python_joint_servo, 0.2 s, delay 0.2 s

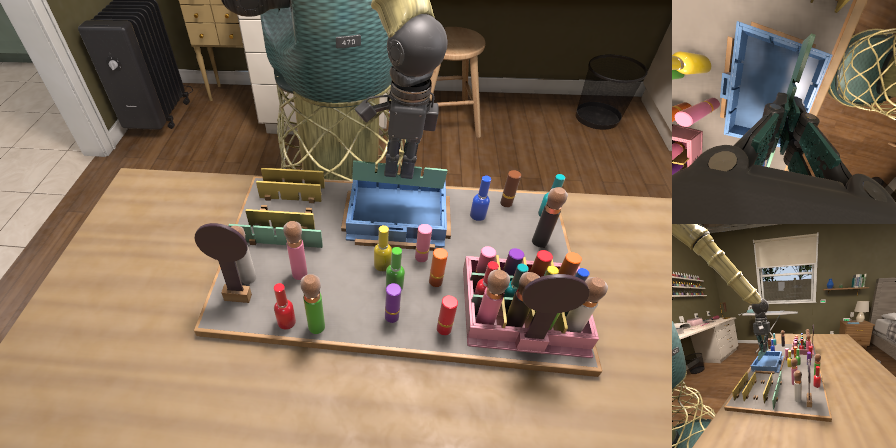R joints 152 -13 21 110 -3 -42 132, 639 27 117, -2 -6 -100, -96 27 0, 3. Torso joints 539. Camera 1295 -151 679, -69 6 -72, 13 99 -5
arm.servo_j([2.650, -0.221, 0.368, 1.918, -0.054, -0.728, 2.311])
arm.gripper.move(0.003)
torso.move(0.539)

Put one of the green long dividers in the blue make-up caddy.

arm.servo_j([2.633, -0.227, 0.365, 1.923, -0.051, -0.702, 2.310])
arm.gripper.move(0.000)
torso.move(0.541)
